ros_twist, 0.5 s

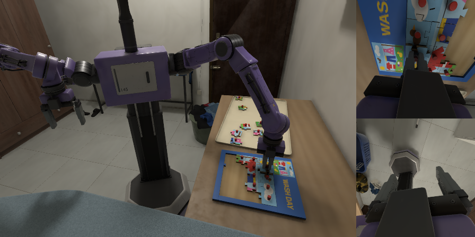R 381 -248 295, 0 0 -100, 0 -100 0, 94. L 509 506 41, 0 1 -100, -50 -87 -1, 11. Base. Camera 1068 89 649, -86 9 -50, 15 99 -7

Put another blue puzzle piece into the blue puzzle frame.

right_twist: {linear: {x: 0.000, y: 0.000, z: 0.000}, angular: {x: 0.00, y: 0.00, z: 0.00}}
right_gripper: {position: 0.094}
left_twist: {linear: {x: 0.001, y: 0.001, z: -0.020}, angular: {x: 0.00, y: 0.00, z: 0.00}}
left_gripper: {position: 0.000}
cmd_vel: {linear: {x: 0.000, y: 0.000}, angular: {z: 0.000}}
